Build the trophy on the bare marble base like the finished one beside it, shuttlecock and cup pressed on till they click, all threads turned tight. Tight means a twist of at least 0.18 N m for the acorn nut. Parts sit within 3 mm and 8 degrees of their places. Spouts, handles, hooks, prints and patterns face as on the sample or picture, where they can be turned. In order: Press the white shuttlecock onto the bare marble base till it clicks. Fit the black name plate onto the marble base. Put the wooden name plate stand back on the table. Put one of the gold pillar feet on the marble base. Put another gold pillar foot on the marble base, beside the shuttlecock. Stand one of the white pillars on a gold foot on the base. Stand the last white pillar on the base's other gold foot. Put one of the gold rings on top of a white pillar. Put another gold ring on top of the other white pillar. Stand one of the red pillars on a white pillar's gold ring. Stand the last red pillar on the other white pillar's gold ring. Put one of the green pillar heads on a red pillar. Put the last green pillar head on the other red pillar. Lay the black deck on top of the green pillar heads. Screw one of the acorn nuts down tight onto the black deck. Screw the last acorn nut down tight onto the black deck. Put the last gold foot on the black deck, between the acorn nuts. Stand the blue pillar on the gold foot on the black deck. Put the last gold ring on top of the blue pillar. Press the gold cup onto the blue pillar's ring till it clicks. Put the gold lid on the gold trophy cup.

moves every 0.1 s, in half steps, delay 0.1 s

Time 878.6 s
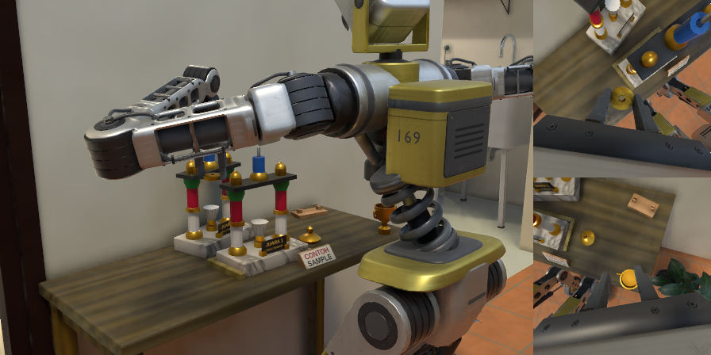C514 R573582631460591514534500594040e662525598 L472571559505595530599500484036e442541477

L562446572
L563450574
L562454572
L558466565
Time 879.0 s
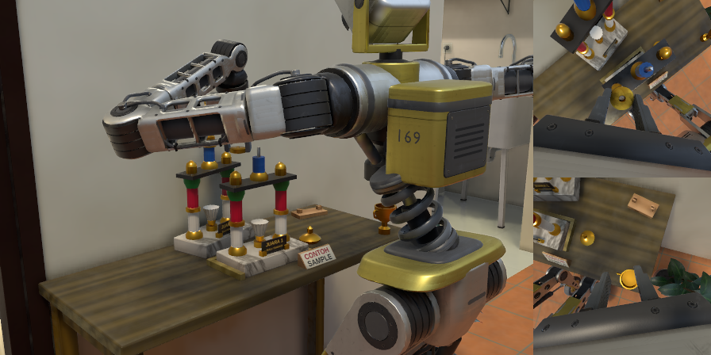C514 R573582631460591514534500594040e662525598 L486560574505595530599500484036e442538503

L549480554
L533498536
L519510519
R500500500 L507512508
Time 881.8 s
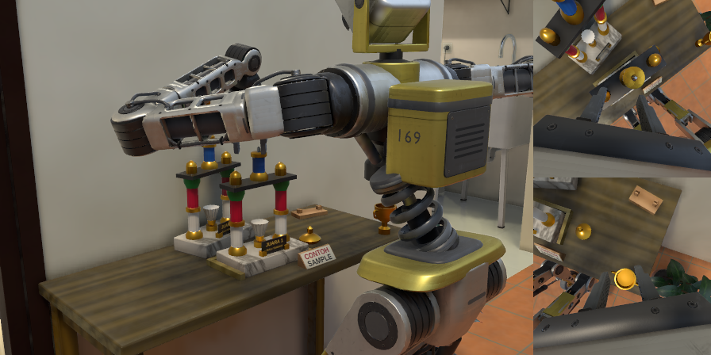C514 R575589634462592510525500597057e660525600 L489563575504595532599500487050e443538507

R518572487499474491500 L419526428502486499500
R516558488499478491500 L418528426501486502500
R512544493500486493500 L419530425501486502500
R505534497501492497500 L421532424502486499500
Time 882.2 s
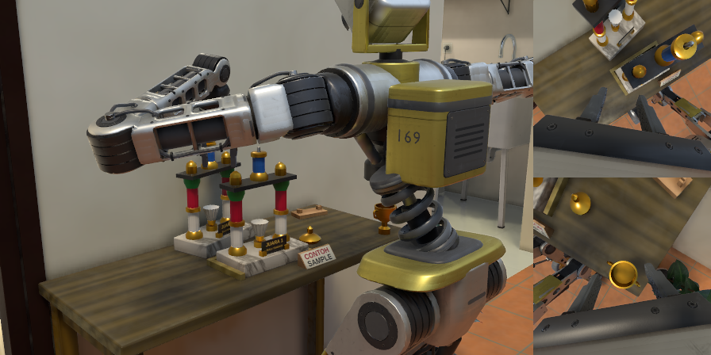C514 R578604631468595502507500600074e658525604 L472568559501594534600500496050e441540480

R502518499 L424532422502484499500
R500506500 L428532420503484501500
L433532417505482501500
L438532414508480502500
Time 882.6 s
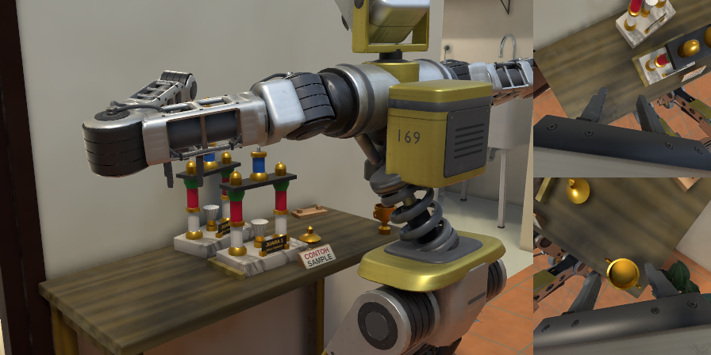C514 R579609631469595501503500600074e657526606 L456575542498594535600500507050e449534452

L454530413508482502500
L471526417508484502500e575430431
L491518435505488501500
L506510456
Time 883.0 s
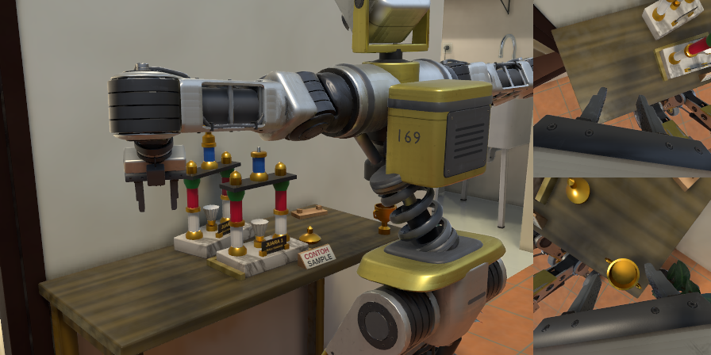C514 R579609631469595501503500600074e656526606 L446581524492591540598500520050e464518433

L511506479500498500500
hold
hold
L500500500
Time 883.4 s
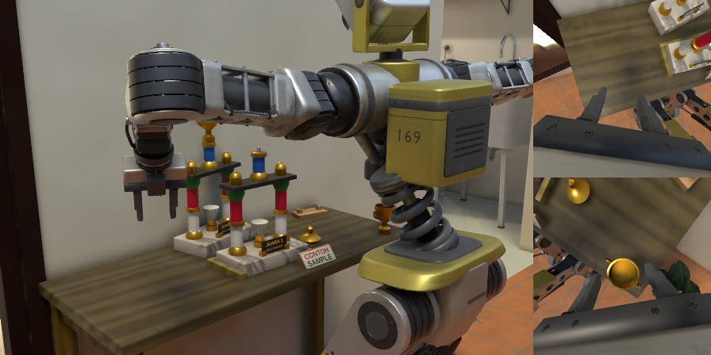C514 R579609631469595501503500600074e656525606 L447583518490591541597500523050e470513429

R500502500
R500512500
R500524500499502498500
R498530501
R498530501
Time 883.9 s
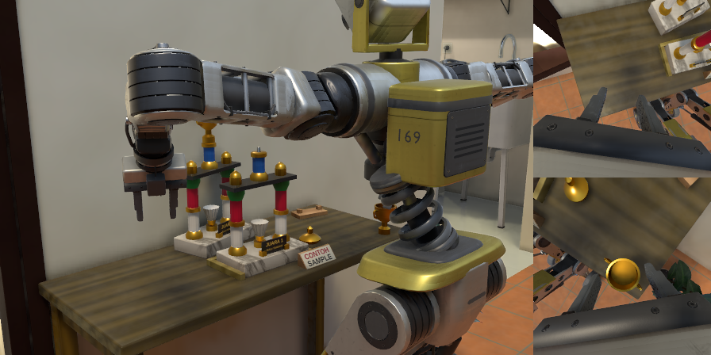C514 R579611631469595501504500600074e656526607 L447583518490591541597500523050e470514429

R500524500
R502516499
R500508500
hold
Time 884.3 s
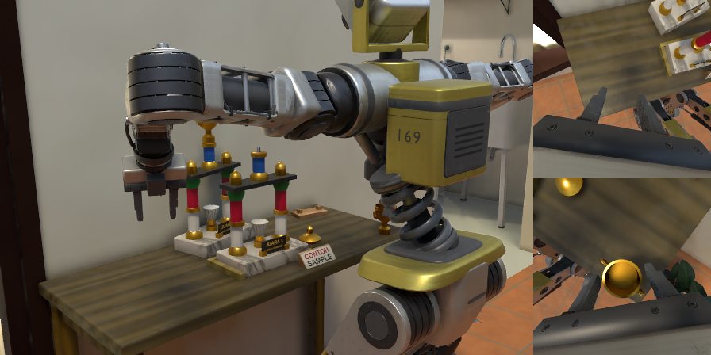C514 R579617631469595501504500600074e654527610 L447583518490591541597500523050e470514429

hold
R500500500500500500460
R500500500500500500460
R500500500500500500460
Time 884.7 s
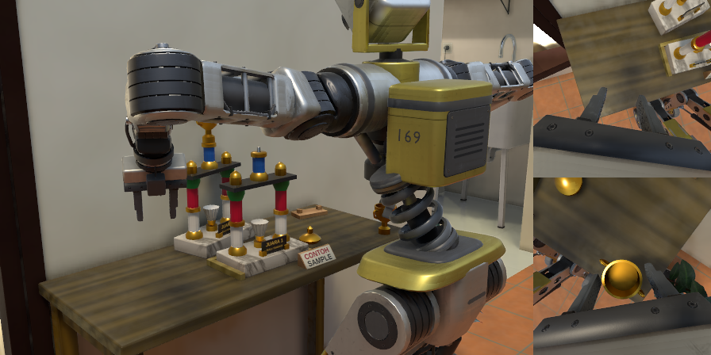C514 R578617631469595501504500600062e654527610 L447583518490591541597500523050e470514429

R500500500500500500490
R500500500500500500490
R500500500500500500490
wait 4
R495484499
R486464497
R469446491
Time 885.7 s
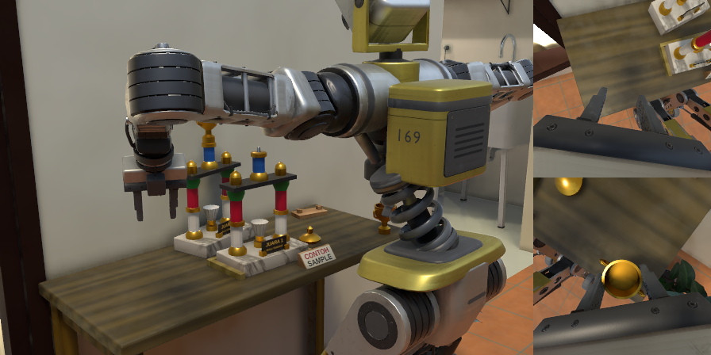C514 R578616630469595501504500600056e654527610 L447583519490591541597500523050e470514429

R450434483
R434430479500502500500
R425430477
R422432475
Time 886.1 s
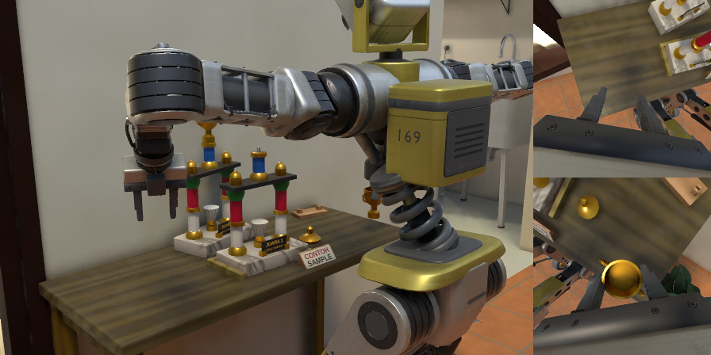C514 R568603628470595501505500600056e652527612 L447583518490591541597500523050e470514429

R422434472
R421436471500502500500e434500554
R422436468e427490554
R422434468
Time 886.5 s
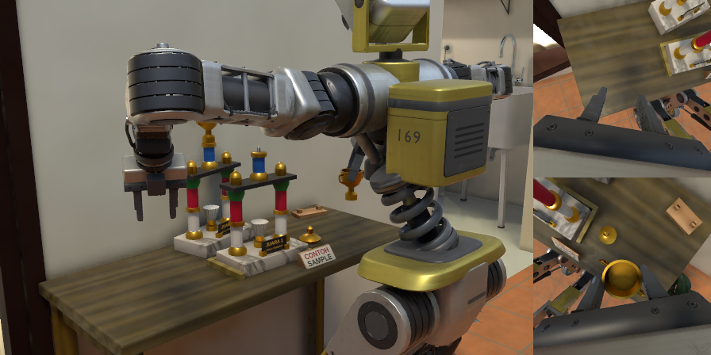C514 R552588622470595502506500600056e640529622 L447583518490591541597500523050e470513429

R425434466
R426432463500502500500
R427432460
R427434457
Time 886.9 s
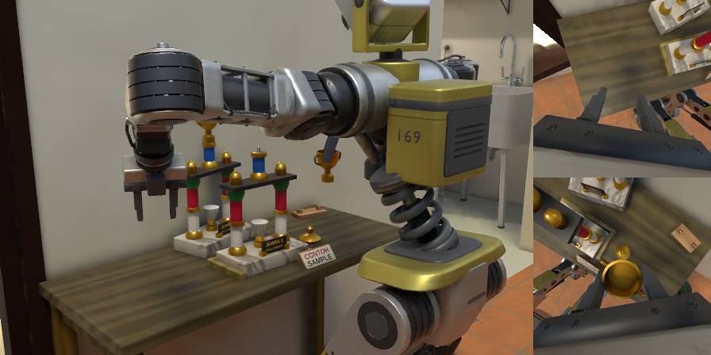C514 R537576616470595502507500600056e622525632 L447583518490591541597500523050e470514429

R429436456
R430436454499502503500e404456504
R430436451
R431438448
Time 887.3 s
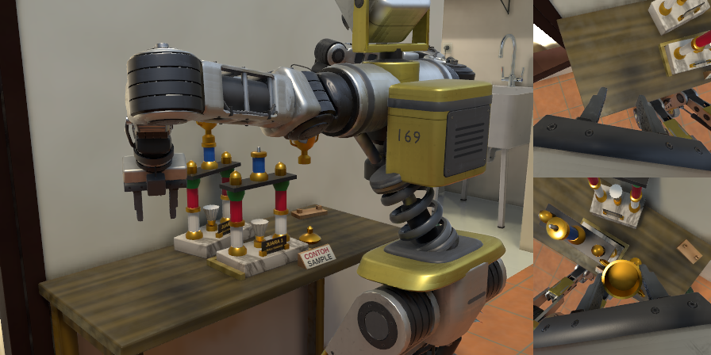C514 R522562607470595502508500600056e601518635 L447583518490591541597500523050e470514429

R430440446500500500500
R429446445
R434452444
R441466449
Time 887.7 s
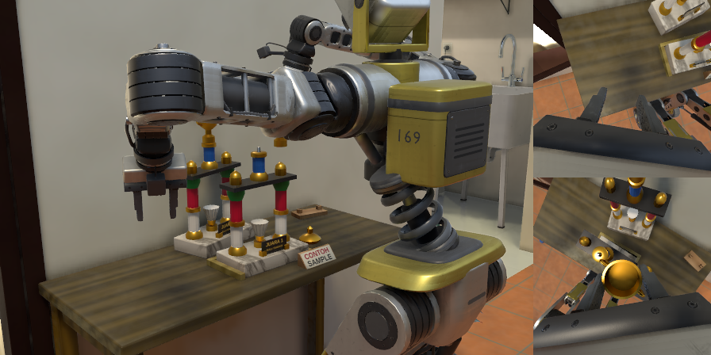C514 R505547594470595503509500600056e580509632 L447583518490591541597500523050e470514429

R452482459 L500500500
R470502474e466490483
R484512486
R495510496
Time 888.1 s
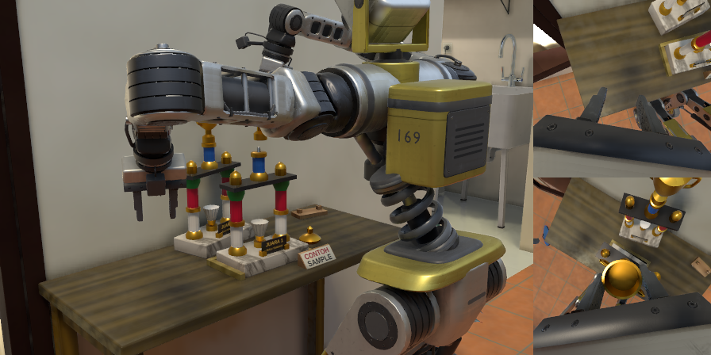C514 R495543585470595503509500600056e568505627 L447583518490591541597500523050e470514429

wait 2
R500500500
hold
R500502500
R500504500500498500500
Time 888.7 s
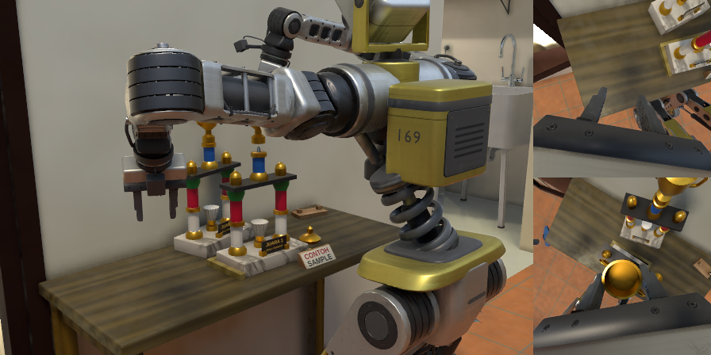C514 R494545584469595503508500600056e567505626 L447583518490591541597500523050e470514429

R500506500500494500500
R500506500500492500500
R500506500500494500500
R500504500500496500500
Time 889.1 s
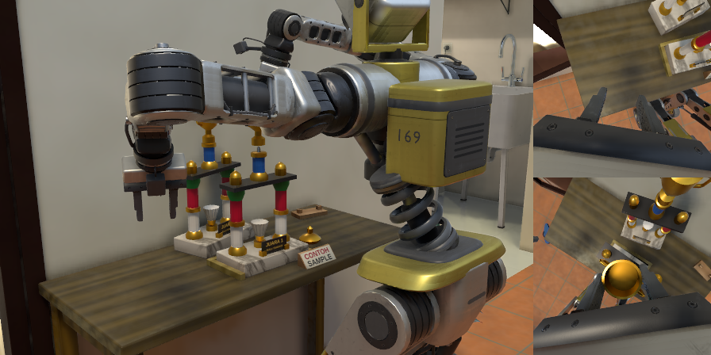C514 R494546584469595502506500600056e567506627 L447583518490591541597500523050e470514429

R501508502
R501512502
R500516500
R499516498
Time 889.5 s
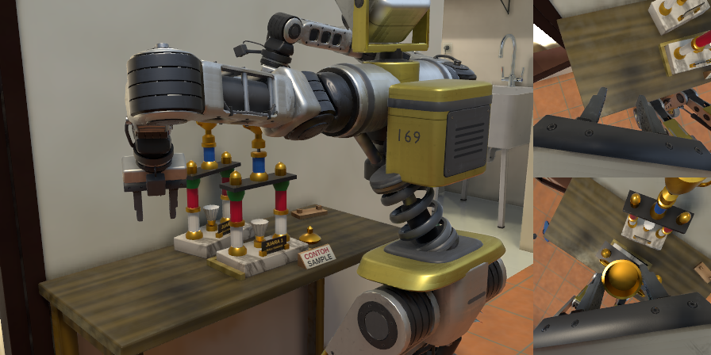C514 R494548585469595501503500600056e567507627 L447583518490591541597500523050e470514429

R500514500
R500510500
R500512500
R500512500
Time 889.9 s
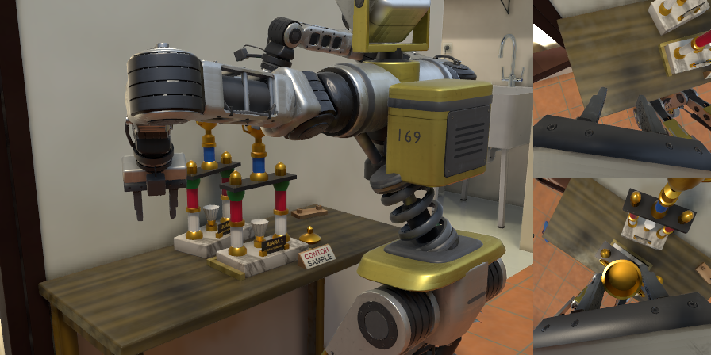C514 R494550584469595501503500600056e567508628 L447583518490591541597500523050e470513429

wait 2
R500508500
R500504500
R500498500
R500496500
hold
R500494500
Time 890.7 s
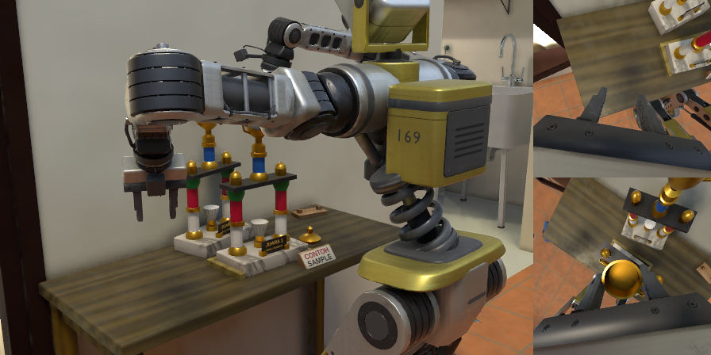C514 R494550584469595501503500600056e567509628 L447583518491591541597500523050e470514429

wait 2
R500498500
R500500500500498500514
hold
R500502500500500500500
hold
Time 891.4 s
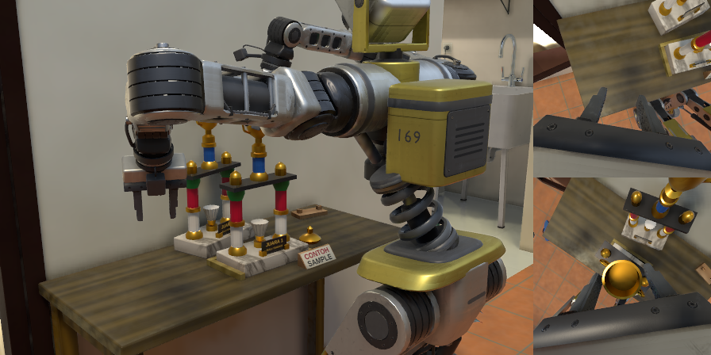C514 R494550585469595500503500600070e567509628 L447583518490591541597500523050e470513429

hold
hold
R507484500
R516468500
R529456498
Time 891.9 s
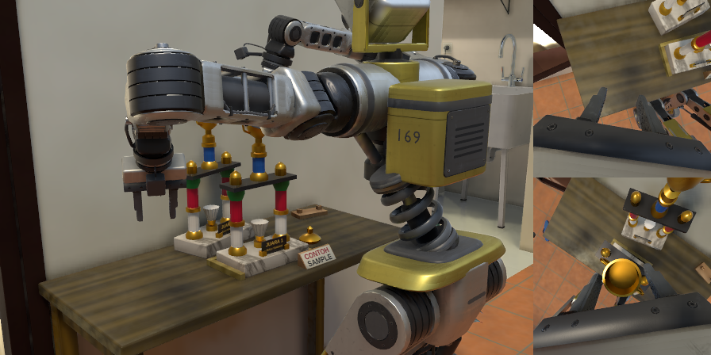C514 R495548585469595501503500600070e568508628 L447583518491591541597500523050e470514429

R542456500
R554468500500498500500e543480509
R560490503
R565518510500498500500
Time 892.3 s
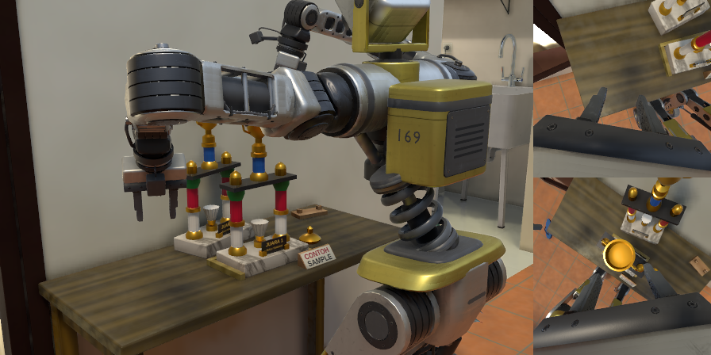C514 R505540584469595500502500600070e574504629 L447583518491591541597500523050e470514429

R566542516500498500464
R564564524
R556578531499498498500
R545586536
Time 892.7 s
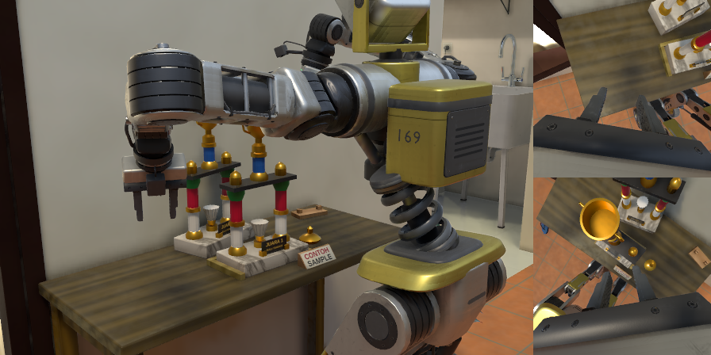C514 R518550588468595500501500600034e588510634 L447583518491591541597500523050e470514429

R536588539
R527592540502498499500
R522594540e551542499
R515594540
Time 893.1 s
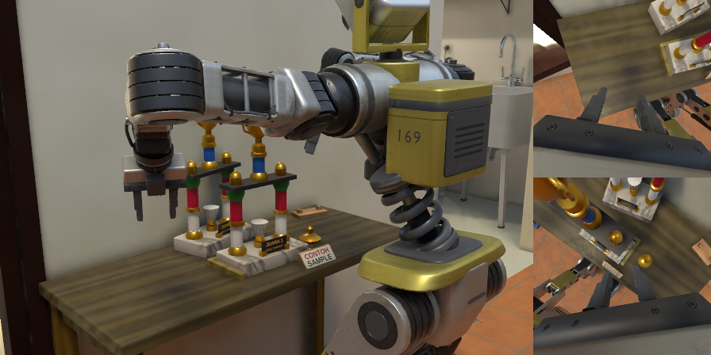C514 R525570597469595500499500600034e601522636 L447583518490591541597500523050e470514429

R510594540
R508596540
R505596539
R502594538
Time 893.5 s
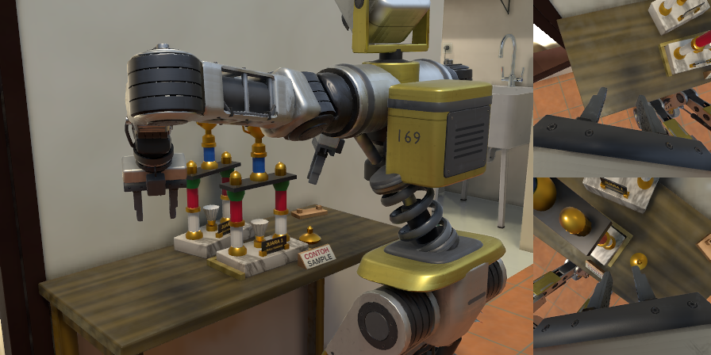C514 R528590605469595500499500600034e610531635 L447583518490591541597500523050e470514429

R500594538
R498590536
R499580529e495526496
R498560520e492516498
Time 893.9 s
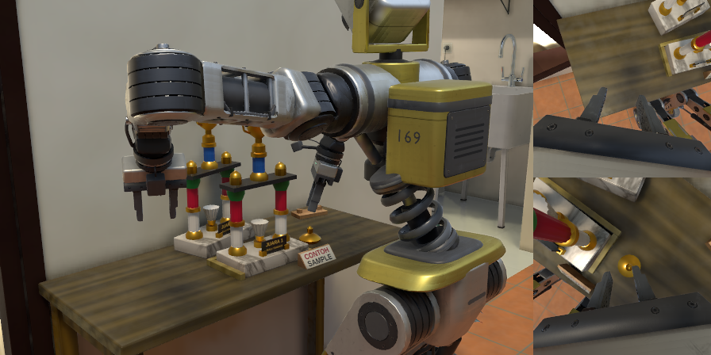C514 R528610613470595500499500600034e611539634 L447583518490591541597500523050e470514429

R498540513
R499520505
hold
R500500500
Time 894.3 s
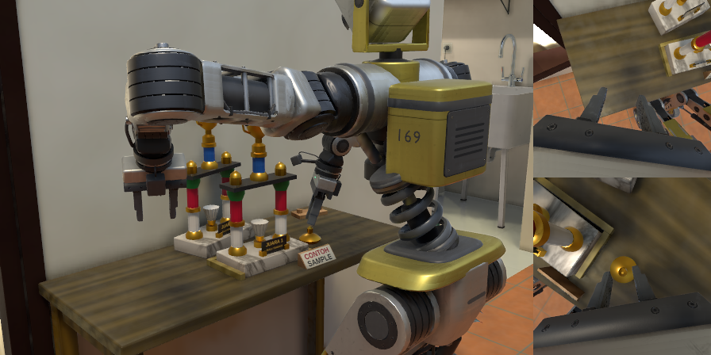C514 R527618615469595500499500600034e610542633 L447583518490591541597500523050e470513429

hold
R500502500
R500510500500498500500
R499520498
R499526498
R500526500
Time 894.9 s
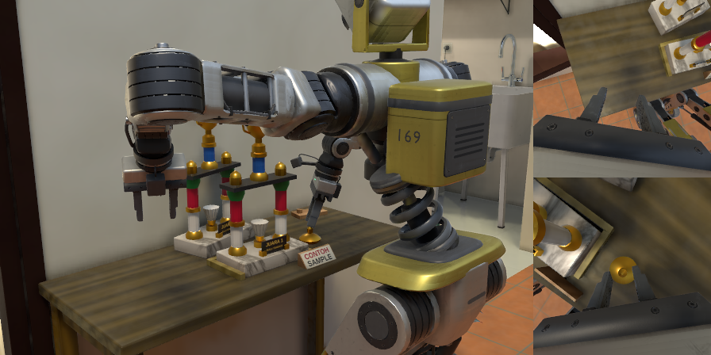C514 R527619615469595500498500600034e610543633 L447583518490591541597500523050e470513429

R500520500
R498514501
hold
hold
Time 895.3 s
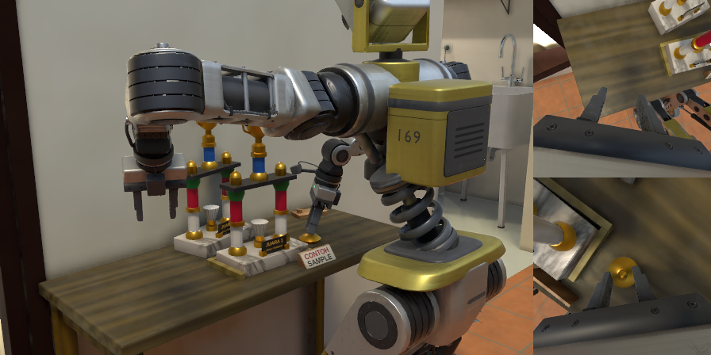C514 R527624615469595500498500600034e609545633 L447583518490591541597500523050e470513429

hold
R502500499500500500474
hold
R500500500
